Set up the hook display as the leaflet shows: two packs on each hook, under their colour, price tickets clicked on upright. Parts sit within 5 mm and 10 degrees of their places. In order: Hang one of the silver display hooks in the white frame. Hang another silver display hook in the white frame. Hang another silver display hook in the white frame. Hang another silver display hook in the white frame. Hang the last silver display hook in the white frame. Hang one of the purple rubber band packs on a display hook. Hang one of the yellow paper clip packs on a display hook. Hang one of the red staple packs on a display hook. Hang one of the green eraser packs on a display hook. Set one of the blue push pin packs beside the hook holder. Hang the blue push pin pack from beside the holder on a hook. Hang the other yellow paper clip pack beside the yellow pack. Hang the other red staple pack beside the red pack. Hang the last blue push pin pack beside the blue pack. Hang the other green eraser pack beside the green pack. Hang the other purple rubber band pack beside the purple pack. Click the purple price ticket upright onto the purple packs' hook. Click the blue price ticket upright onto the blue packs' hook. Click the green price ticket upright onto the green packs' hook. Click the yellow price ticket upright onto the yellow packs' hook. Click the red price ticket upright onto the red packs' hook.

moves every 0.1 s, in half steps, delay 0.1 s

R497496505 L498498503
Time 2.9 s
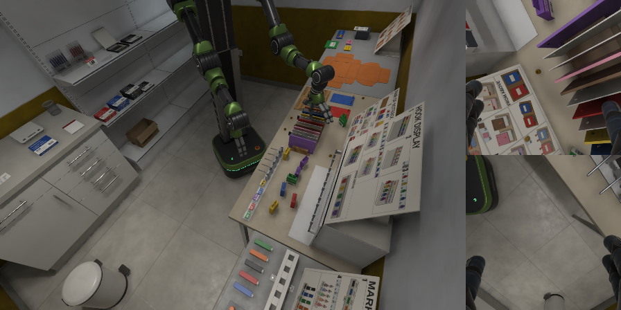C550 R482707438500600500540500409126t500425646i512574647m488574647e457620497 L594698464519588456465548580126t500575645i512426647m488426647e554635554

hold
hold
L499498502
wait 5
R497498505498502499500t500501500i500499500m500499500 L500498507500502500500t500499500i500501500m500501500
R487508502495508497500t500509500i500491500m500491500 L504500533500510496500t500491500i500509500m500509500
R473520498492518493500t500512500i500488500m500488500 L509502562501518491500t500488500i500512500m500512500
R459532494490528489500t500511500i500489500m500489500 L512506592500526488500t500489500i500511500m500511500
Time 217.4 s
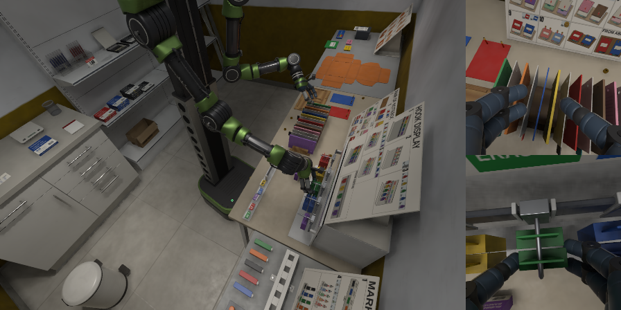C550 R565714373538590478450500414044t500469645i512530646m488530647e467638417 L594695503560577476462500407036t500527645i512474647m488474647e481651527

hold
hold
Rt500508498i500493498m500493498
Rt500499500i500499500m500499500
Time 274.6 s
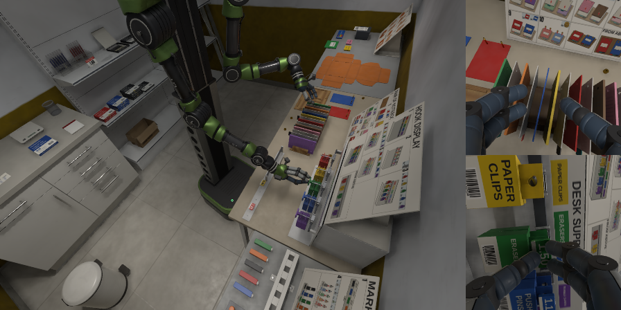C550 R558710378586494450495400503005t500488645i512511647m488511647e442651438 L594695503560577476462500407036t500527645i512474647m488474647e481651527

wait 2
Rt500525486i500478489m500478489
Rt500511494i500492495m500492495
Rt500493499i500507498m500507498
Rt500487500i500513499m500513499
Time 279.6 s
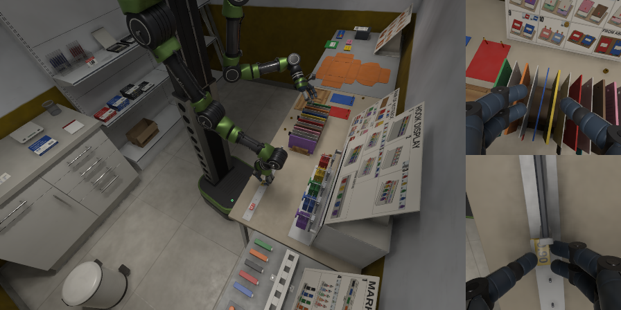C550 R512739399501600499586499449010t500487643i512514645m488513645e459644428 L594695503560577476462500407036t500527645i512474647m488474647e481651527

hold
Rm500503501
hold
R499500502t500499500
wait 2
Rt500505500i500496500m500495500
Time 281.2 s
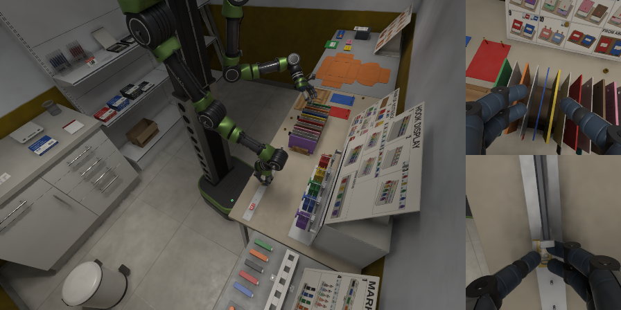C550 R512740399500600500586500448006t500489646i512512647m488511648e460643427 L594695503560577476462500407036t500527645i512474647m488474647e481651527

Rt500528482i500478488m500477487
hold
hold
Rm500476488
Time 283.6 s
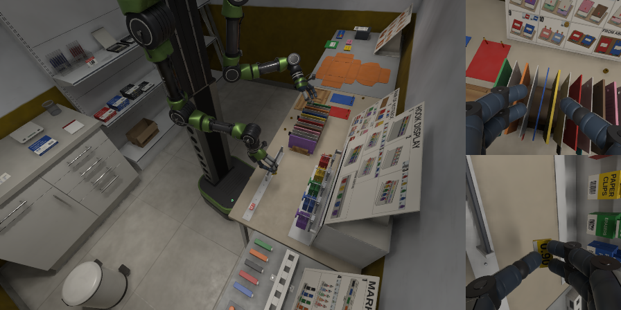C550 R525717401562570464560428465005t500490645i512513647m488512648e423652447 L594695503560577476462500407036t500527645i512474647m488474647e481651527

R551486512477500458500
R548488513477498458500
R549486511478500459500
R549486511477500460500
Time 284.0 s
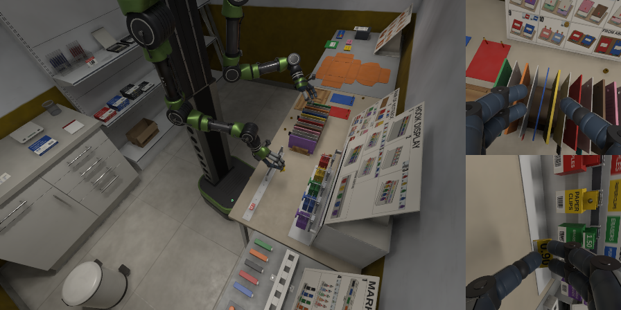C550 R534715403576548456541412476005t500490645i512513647m488512648e419652448 L594695503560577476462500407036t500527645i512474647m488474647e481651527

R551486512477500460500
R551488512475498459500
R551488512475498459500
R554488512477498460500
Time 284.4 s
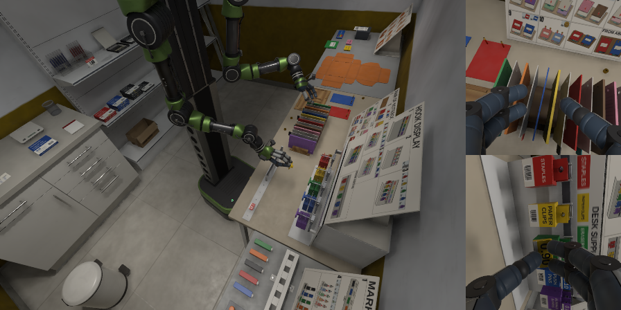C550 R543712404584523450519403489005t500490645i512513647m488512648e420652448 L594695503560577476462500407036t500527645i512474647m488474647e481651527

R561488504481498465500
R565492493486498473500
R561494483492498483500
R550496479
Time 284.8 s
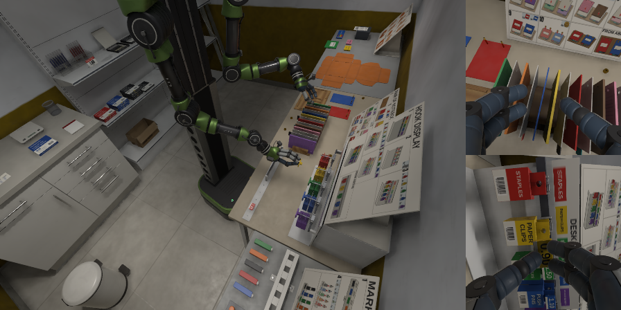C550 R554710404587500450500400500005t500490645i512513647m488512648e429652446 L594695503560577476462500407036t500527645i512474647m488474647e481651527

R530498485499500497500
hold
hold
hold
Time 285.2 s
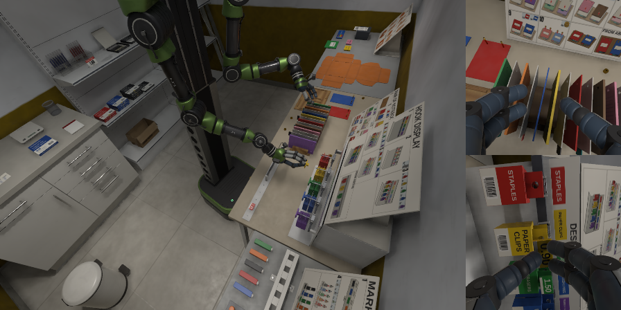C550 R559710402587498450498400501005t500490645i512513647m488512648e436652444 L594695503560577476462500407036t500527645i512474647m488474647e481651527

hold
hold
R512502491497500498500
R524506484494502494500
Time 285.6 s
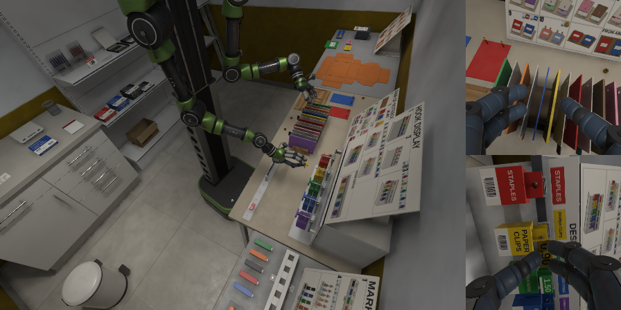C550 R559710402587498450498400501005t500490645i512513647m488512648e436652444 L594695503560577476462500407036t500527645i512474647m488474647e481651527

R531506479494502494500
R529506483496500495500
R524502487
R518500490
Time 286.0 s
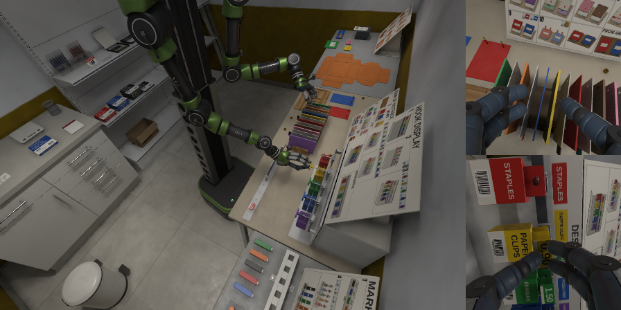C550 R565711398586494450495400504005t500490645i512513647m488512648e443651443 L594695503560577476462500407036t500527645i512474647m488474647e481651527

R514498492
R511498493
R511498493
R512498491
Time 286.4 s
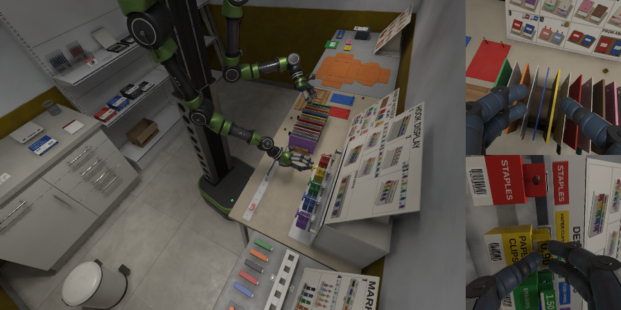C550 R567711397586494450495400504005t500490645i512513647m488512648e447650442 L594695503560577476462500407036t500527645i512474647m488474647e481651527

R511498493
hold
hold
hold
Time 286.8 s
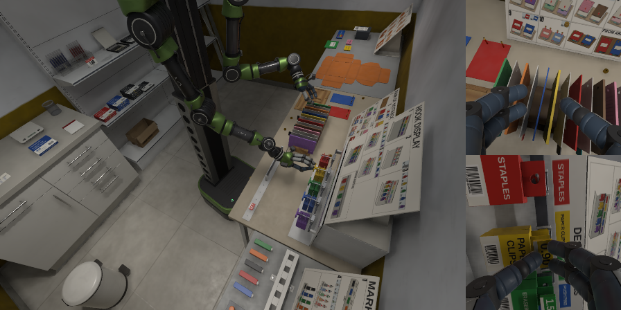C550 R568710396586494450495400504005t500490645i512513647m488512648e448649441 L594695503560577476462500407036t500527645i512474647m488474647e481651527

R507500497
R513500494
R518498490
R522498487
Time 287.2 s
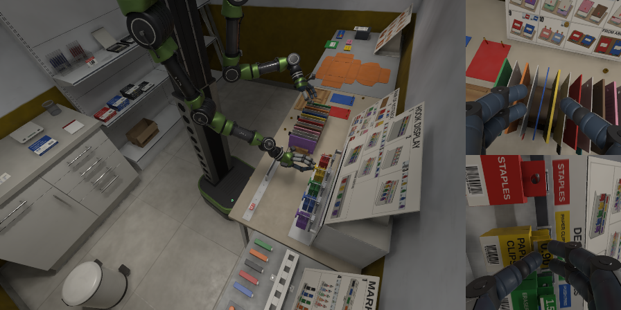C550 R568711396586493450495400504005t500490644i512513647m488513648e449649441 L593695503560576476462500407036t500527645i512474647m488474647e481651527

R524498487
R525498485
hold
R524498487
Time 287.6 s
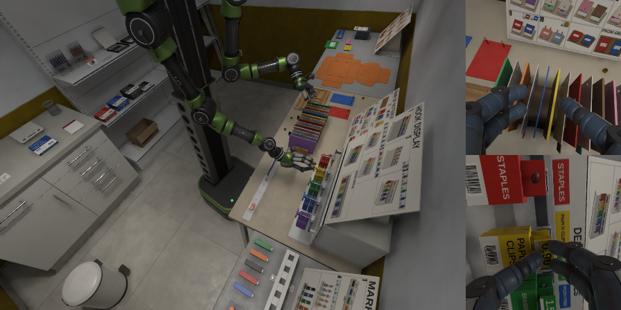C550 R569710396586493450495400504005t500491644i512514647m488514648e451649440 L593694504560576476462500407036t500527645i512474647m488474647e481651527

R517498492
R509500496
R503500499
R496500502500500500500
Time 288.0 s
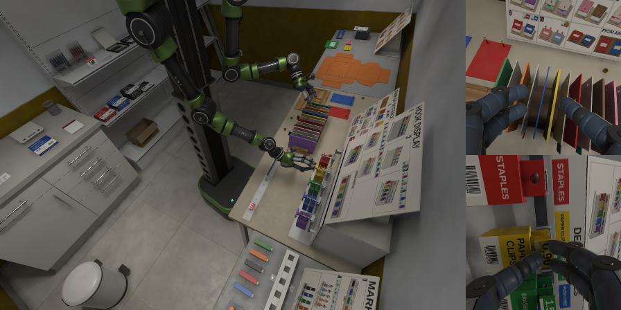C550 R569710396586493450494400504005t500491644i512514647m488514648e450649441 L593695504560576476462500407036t500527645i512474647m488474647e481651527

R495500504
R492500505
hold
hold
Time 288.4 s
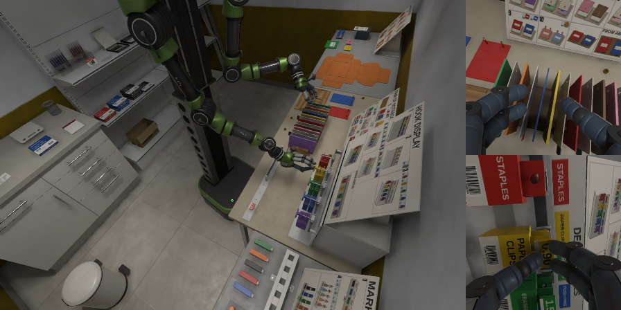C550 R569710396586493450494400504005t500491644i512514647m488514648e449649441 L594695503559577476462500407036t500527645i512474647m488474647e481651527

hold
hold
Rt500525485
Rt500516491i500483492m500482491
Rt500498498i500498497m500498496
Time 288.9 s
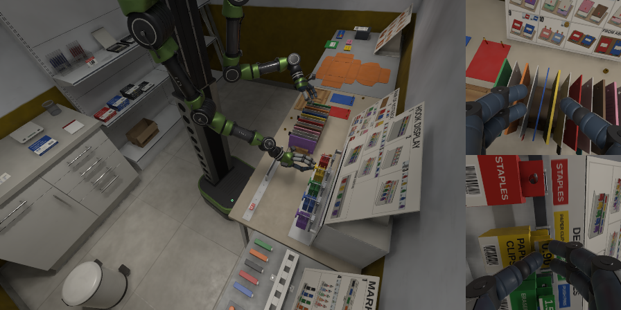C550 R568710396586493450494400504005t500491644i512514647m488514648e449649441 L594695503560577476462500407036t500527645i512474647m488474647e481651527

Rt500485501i500509499m500509498
Rt500484502i500511500m500512500
Rt500486502i500512501
Rt500494501i500506501m500506501
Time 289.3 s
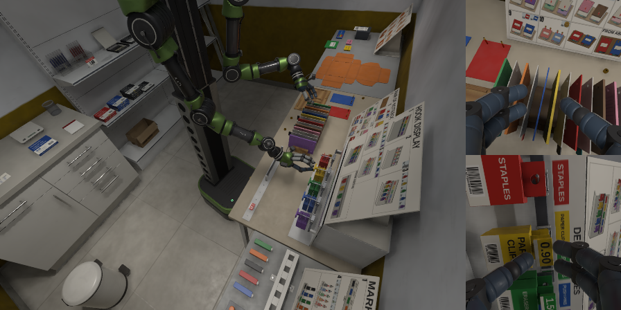C550 R568710397586493450495400504025t500478645i512521646m488521646e448650441 L594695503560577476462500407036t500527645i512474647m488474647e481651527

Ri500502500
R497500501
R482500510
R463502519502500501500
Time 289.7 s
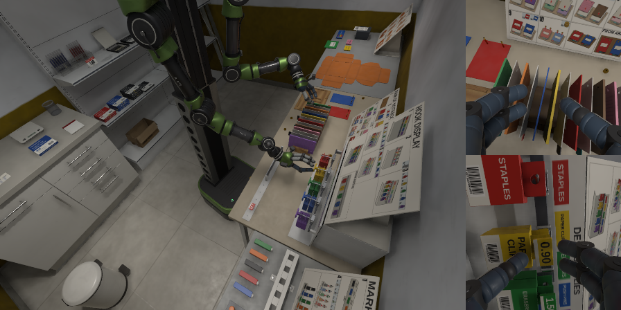C550 R568711396586493450495400504032t500475645i512524646m488524647e448649441 L594695503560577476462500407036t500527645i512474647m488474647e481651527

R436506520505500508500
R419510510508500514500
R417514494513500524500
R424516479517500529500
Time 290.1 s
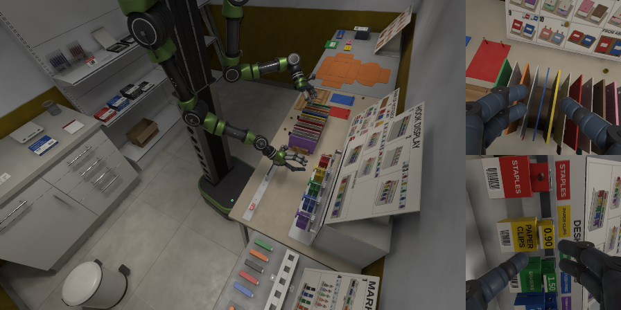C550 R558712399586500450500400501032t500475645i512524646m488524647e438652444 L594695503560577476462500407036t500527645i512474647m488474647e481651527

R433516471520500533500
R436518466521500534500
R436518466520500536500
R436518466520500536500
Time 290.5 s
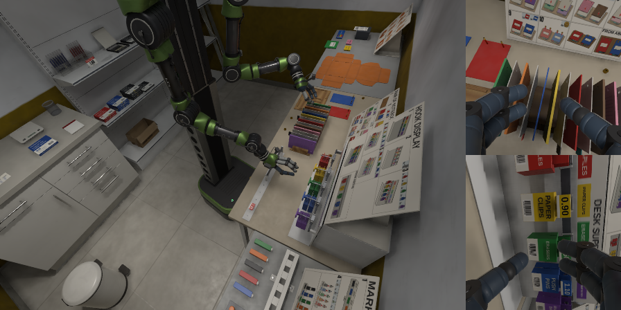C550 R546716394584522451519402489032t500475645i512524646m488524647e428652445 L594695503560577476462500407036t500527645i512474647m488474647e481651527

R436516466519500535500
R436516466520500533500
R436516466521500534500
R437518464521502534500
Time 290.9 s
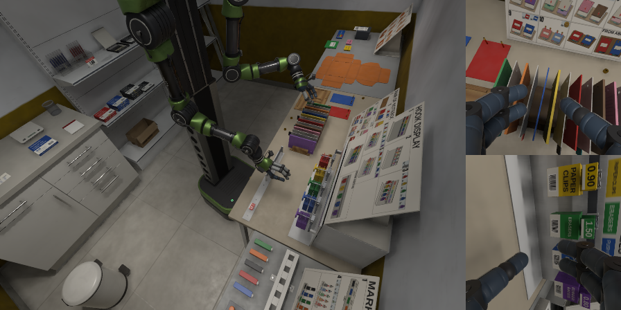C550 R535719388578544455538410479032t500475645i512524646m488524647e425652446 L594695503560577476462500407036t500527645i512474647m488474647e481651527

R438518463520502536500
R437518464520502536500
R437518464520500536500
R438518463519500535500
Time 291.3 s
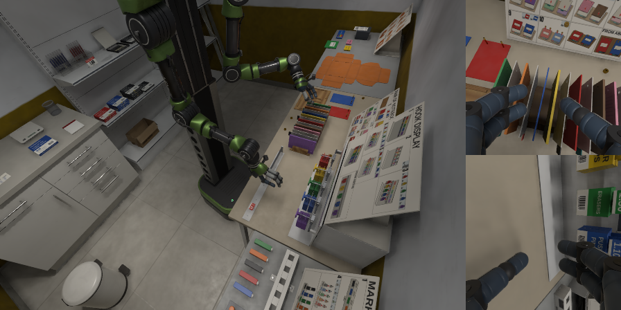C550 R524723383566564461555423468032t500475645i512524646m488524647e427652445 L594695503560577476462500407036t500527645i512474647m488474647e481651527

R436518463519500535500
R437518462519502537500
R437518464520502536500
R438518463520502536500
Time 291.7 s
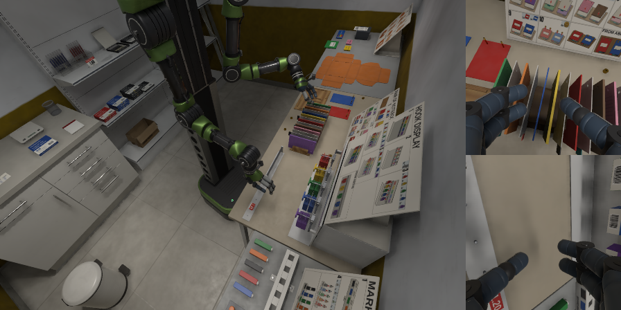C550 R514727377552580470569440460032t500475645i512524646m488524647e432652441 L594695503560577476462500407036t500527645i512474647m488474647e481651527

R438520463520500536500
R438520463520500536500
R442520465519500535500
R445518467517500534500
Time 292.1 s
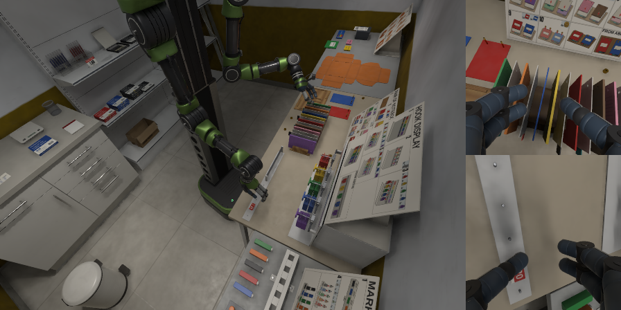C550 R503731371534592481579461454032t500475645i512524646m488524647e438651434 L594695503560577476462500407036t500527645i512474647m488474647e481651527

R454514472514500527500
R463508480511500521500
R478504489506500513500
hold
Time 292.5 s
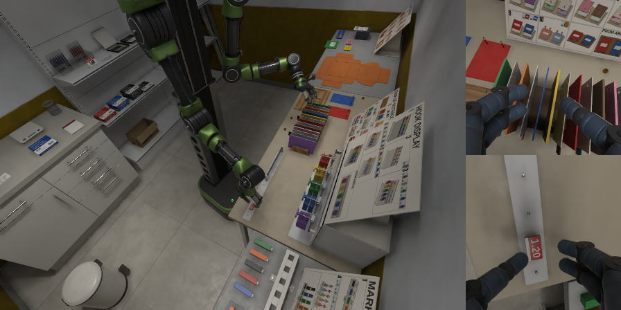C550 R495733366520597489584477451032t500475645i512524646m488524647e444648426 L594695503560577476462500407036t500527645i512474647m488474647e481651527

hold
hold
hold
R499504502505502508500t500505500i500496500m500495500
R502510501509502512500
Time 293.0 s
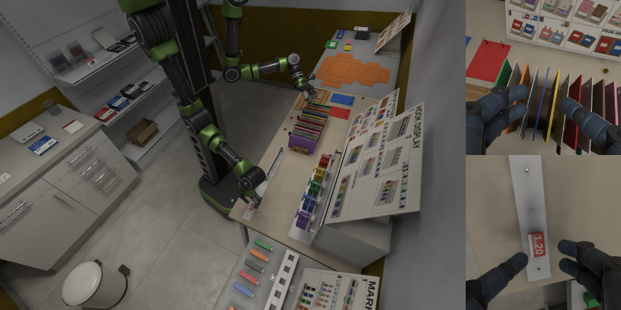C550 R495734366518598489585479451032t500475645i512524646m488524647e445648424 L594695503560577476462500407036t500527645i512474647m488474647e481651527

R503516499512500519500i500496500m500495500
R504518500514500520500t500502499m500498499
R503518499514500520500t500510497i500492498m500492498
R502518501512500519500t500502500i500498500m500498500
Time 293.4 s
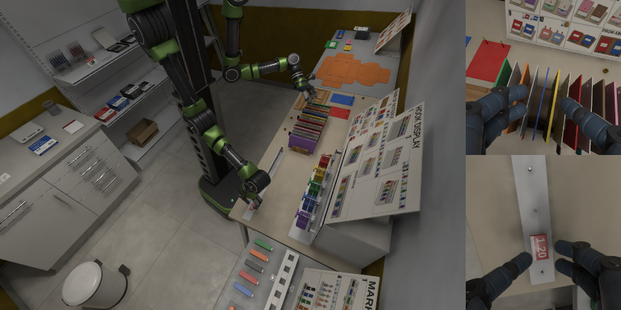C550 R495736366509599495586490450023t500479645i512520646m488519647e451644418 L594695503560577476462500407036t500527645i512474647m488474647e481651527

R499518502t500508497i500494498m500493498
R499516502503500507500t500496502i500502501m500503501
hold
R499504502
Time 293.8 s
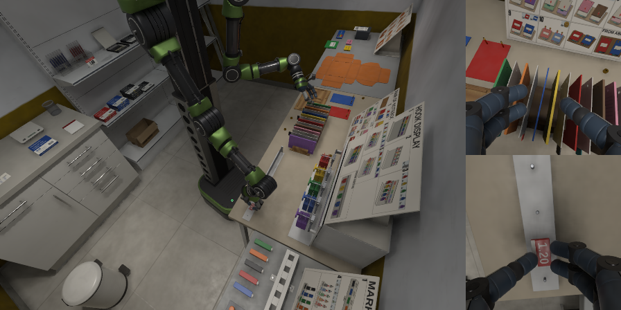C550 R495740366501600500586499449012t500486643i512515645m488514645e459639411 L594695503560577476462500407036t500527645i512474647m488474647e481651527

hold
hold
hold
Rt500505500i500496500m500495500
hold
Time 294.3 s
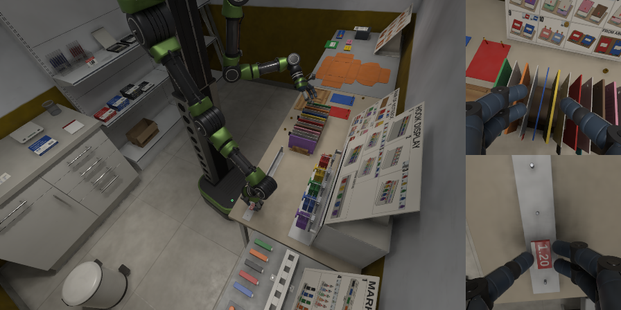C550 R495740366501600500586500449020t500481646i512518646m488518646e460638410 L594695503560577476462500407036t500527645i512474647m488474647e481651527

Rt500505500i500495500m500495500
Rt500501500i500495500m500495500
Ri500496500m500495500
Rt500499500i500495500m500495500
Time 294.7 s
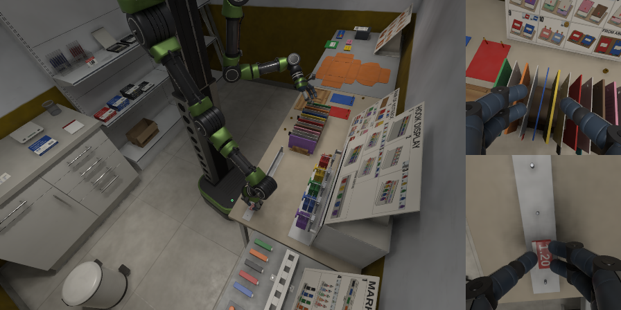C550 R495740366500600500586500449011t500485646i512513646m488514647e460638410 L594695503560577476462500407036t500527645i512474647m488474647e481651527

Ri500495500m500494500
Ri500495500m500494500
Ri500495500m500494500
Rt500506498i500496498m500496498
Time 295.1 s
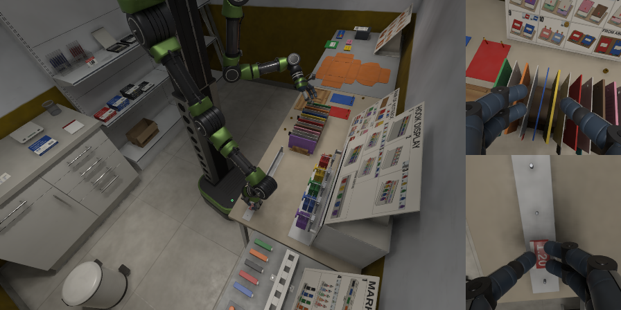C550 R495740366501600500586499449008t500484646i512509647m488508647e460638410 L594695503560577476462500407036t500527645i512474647m488474647e481651527

Rt500517492i500489494m500488493
Rt500526486i500482490m500481489
Rt500528484i500478488m500478487
Ri500478488
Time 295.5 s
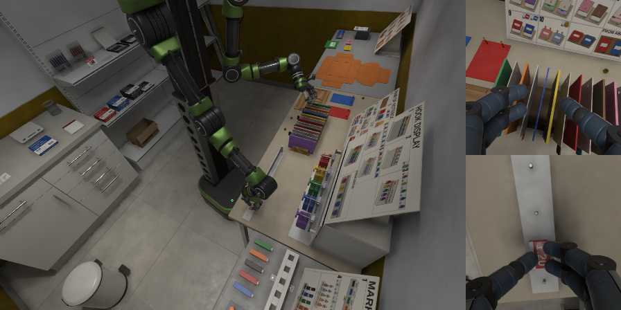C550 R495740366501600500586499449005t500486645i512509647m488508647e460638410 L594695503560577476462500407036t500527645i512474647m488474647e481651527

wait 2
R496492502
R496484502
R504476509498500496500
R513472517495500490500
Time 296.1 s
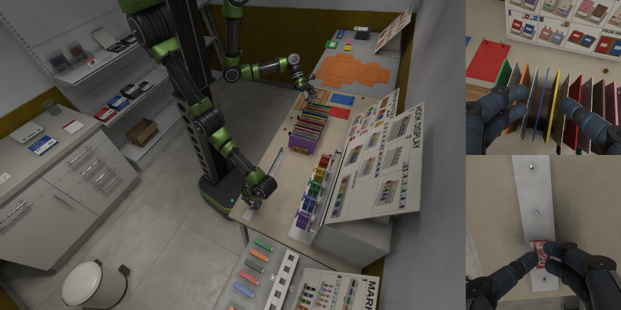C550 R495739366501600500586499449005t500486645i512509647m488508647e459639411 L594695503560577476462500407036t500527645i512474647m488474647e481651527

R528474531488500481500
R541474544485500475500
R552474553480500467500
R558472559479500461500
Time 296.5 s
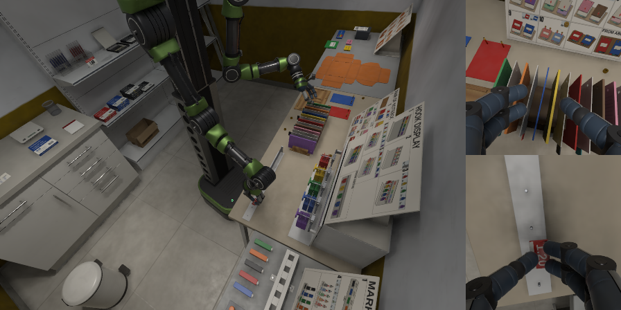C550 R501735371511599493585487450005t500486645i512509647m488508647e452644420 L594695503560577476462500407036t500527645i512474647m488474647e481651527

R561472561478500459500
R562472563478500459500
R562472563478500459500
R561472561478500459500
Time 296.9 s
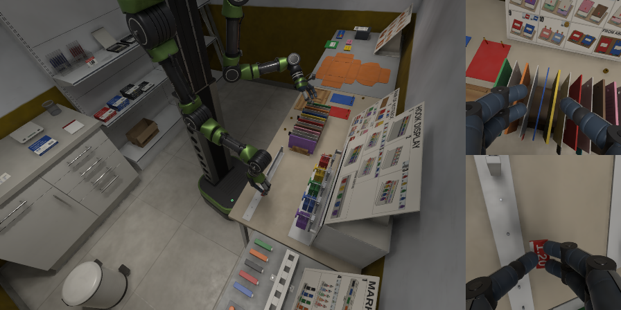C550 R512730381533592481580462453005t500486645i512509647m488508647e442650433 L594695503560577476462500407036t500527645i512474647m488474647e481651527

R561472561478500459500
R561474561477500458500
R563474562477500458500
R563474562477500458500
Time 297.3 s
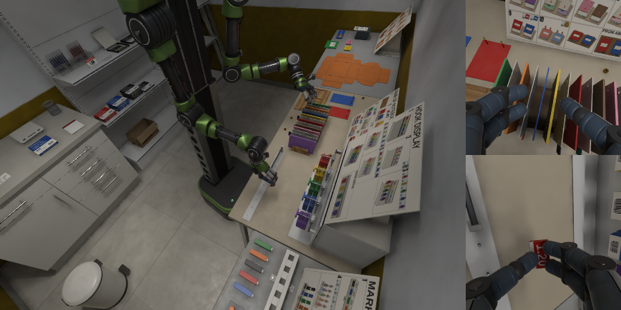C550 R523725390553579469568438460005t500486645i512509647m488508647e433652442 L594695503560577476462500407036t500527645i512474647m488474647e481651527

R563474562478498459500
R563474562477498460500
R563476562477498460500
R564476560475500459500
